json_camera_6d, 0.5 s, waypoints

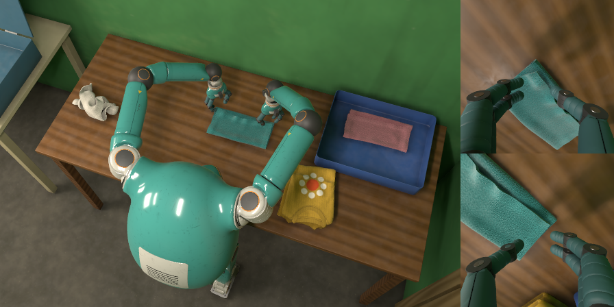R 169 -141 1963, -2 46 89, 91 -37 21, 40, tips 0 -29 145, 12 28 147, -12 28 146. L -48 -219 2014, 9 45 89, 86 -48 15, 40, tips 0 29 146, 12 -28 146, -12 -28 146. Base. Camera 1775, -3 -46 -89
{"right": {"position": [0.169, -0.141, 1.963], "rotation": [-0.420, -0.810, 0.409, 0.907, -0.365, 0.208], "gripper": 0.040, "thumb": [0.000, -0.029, 0.145], "index": [0.012, 0.028, 0.147], "middle": [-0.012, 0.028, 0.146]}, "left": {"position": [-0.048, -0.219, 2.014], "rotation": [-0.495, -0.755, 0.429, 0.864, -0.479, 0.154], "gripper": 0.040, "thumb": [0.000, 0.029, 0.146], "index": [0.012, -0.028, 0.146], "middle": [-0.012, -0.028, 0.146]}, "base": [0.000, 0.000, 0.000]}

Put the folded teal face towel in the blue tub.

{"right": {"position": [0.165, -0.120, 1.952], "rotation": [0.115, -0.892, 0.437, 0.989, 0.142, 0.031], "gripper": 0.040, "thumb": [0.000, -0.029, 0.145], "index": [0.012, 0.027, 0.147], "middle": [-0.012, 0.027, 0.146]}, "left": {"position": [-0.065, -0.194, 2.002], "rotation": [0.086, -0.882, 0.464, 0.983, 0.000, -0.182], "gripper": 0.040, "thumb": [0.000, 0.029, 0.145], "index": [0.012, -0.028, 0.146], "middle": [-0.012, -0.027, 0.146]}, "base": [0.000, 0.000, 0.000]}
